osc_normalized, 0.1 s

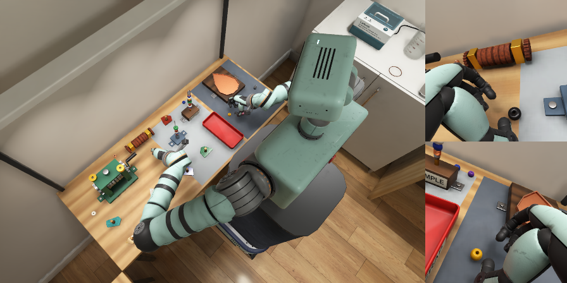R 343 -124 852, 8 36 -93, 97 -22 0, 17, tips 14 19 90, 14 60 91, 6 37 62. L 408 235 851, 20 -32 -93, -84 -54 0, 18, tips 14 -18 90, 14 -61 92, 6 -36 63. Base. Camera -21 432 1970, 26 -31 -91, -71 -70 3

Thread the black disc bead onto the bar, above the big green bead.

[0.000, 0.000, 0.000, 0.000, 0.000, 0.000, 0.58, 0.000, 0.000, 0.000, 0.000, 0.000, 0.000, 0.000, 0.000, 0.000, 0.017, -0.011, -0.039, 0.000, 0.001, 0.007, 0.56, 0.000, 0.000, 0.000, 0.000, 0.000, 0.000, 0.000, 0.000, 0.000, 0.000, 0.000, 0.000]
